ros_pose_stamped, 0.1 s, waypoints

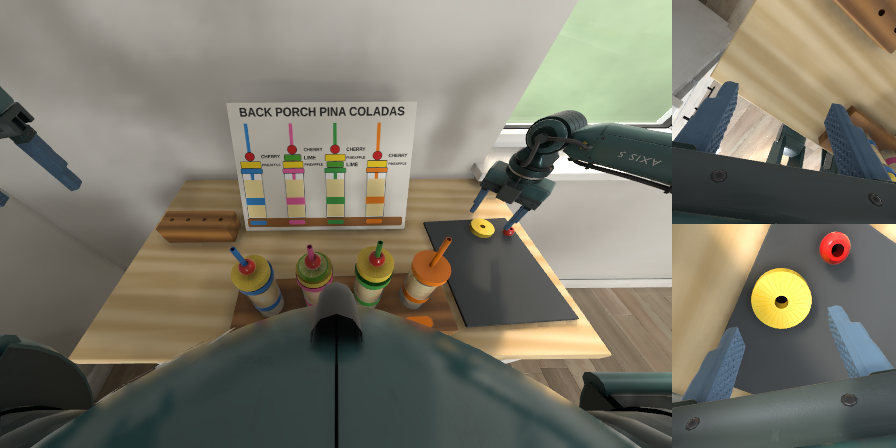R 471 -375 69, -1 -1 -100, -70 -71 1, 69. L 339 412 269, -1 0 -100, 42 -91 0, 71. Base. Head 0 50. Camera 106 0 470, 64 0 -77, 0 -100 0
right_pose: {position: {x: 0.4708, y: -0.3751, z: 0.0689}, orientation: {x: 0.924, y: -0.381, z: -0.003, w: 0.005}}
right_gripper: {position: 0.0689}
left_pose: {position: {x: 0.3386, y: 0.4120, z: 0.2691}, orientation: {x: -0.976, y: -0.216, z: 0.003, w: 0.002}}
left_gripper: {position: 0.0715}
base: {forward: 0.0000, left: 0.0000, turn_left: 0.000}
head: {pan: 0.002, tilt: 0.872}

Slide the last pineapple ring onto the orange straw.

right_pose: {position: {x: 0.4748, y: -0.3811, z: 0.0639}, orientation: {x: 0.925, y: -0.379, z: 0.001, w: 0.004}}
left_pose: {position: {x: 0.3387, y: 0.4120, z: 0.2695}, orientation: {x: -0.976, y: -0.216, z: 0.003, w: 0.002}}
base: {forward: 0.0000, left: -0.0005, turn_left: 0.000}
head: {pan: -0.005, tilt: 0.863}
